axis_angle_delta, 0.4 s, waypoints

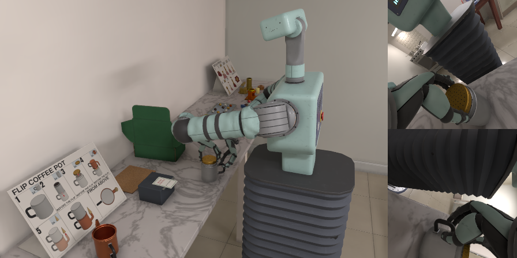R 317 -86 60, 46 52 -72, -75 67 0, 21, tips 13 23 104, 18 57 105, 3 56 105. L 368 -37 103, -1 -1 -100, 94 33 -1, 60, tips 13 -4 105, 19 -76 105, 3 -77 105. Base. Camera -120 1182 832, 38 -83 -40, -91 -40 -3

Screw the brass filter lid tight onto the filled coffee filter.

right position: 0.0 0.0 0.0; gripper: 2.1; thumb: 0.0 0.0 0.0; index: 0.0 -0.2 0.0; middle: 0.0 0.0 -0.1
left position: 0.0 -0.2 -0.2; rotation: 0.01 -0.01 -1.00 50.1; gripper: 4.5; thumb: 0.3 -4.4 -1.2; index: -0.2 3.0 -0.5; middle: 0.1 1.7 -0.3
base: 0.0 0.0 0.0
